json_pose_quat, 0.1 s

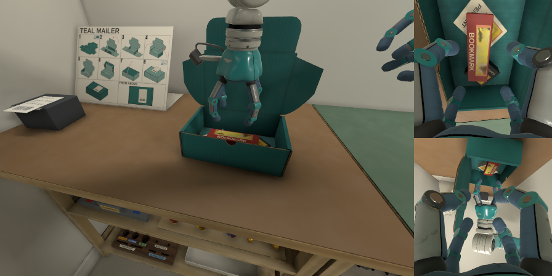R 507 -219 218, 7 77 -64, -78 44 44, 44, tips 0 -29 123, 28 0 123, 0 28 123, -28 0 123. L 500 31 105, 7 1 -100, 75 66 6, 77, tips 0 45 123, 45 0 123, 0 -45 123, -45 0 123. Base. Head 13 34. Camera 163 19 258, 81 18 -56, 22 -98 0
{"right": {"position": [0.507, -0.219, 0.218], "rotation": [0.214, -0.382, 0.821, 0.367], "gripper": 0.044, "thumb": [0.000, -0.029, 0.123], "index": [0.028, 0.000, 0.123], "middle": [0.000, 0.028, 0.123], "ring": [-0.028, 0.000, 0.123]}, "left": {"position": [0.500, 0.031, 0.105], "rotation": [0.028, 0.412, 0.911, 0.019], "gripper": 0.077, "thumb": [0.000, 0.045, 0.123], "index": [0.045, 0.000, 0.123], "middle": [0.000, -0.045, 0.123], "ring": [-0.045, 0.000, 0.123]}, "base": [0.000, 0.000, 0.000], "head": [0.220, 0.599]}

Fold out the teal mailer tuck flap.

{"right": {"position": [0.510, -0.212, 0.224], "middle": [0.000, 0.028, 0.124], "ring": [-0.029, 0.000, 0.123]}, "left": {"position": [0.497, 0.033, 0.105], "rotation": [0.023, 0.384, 0.923, 0.011], "gripper": 0.066, "thumb": [0.000, 0.037, 0.123], "index": [0.037, 0.000, 0.123], "middle": [0.000, -0.036, 0.123], "ring": [-0.037, 0.000, 0.123]}}
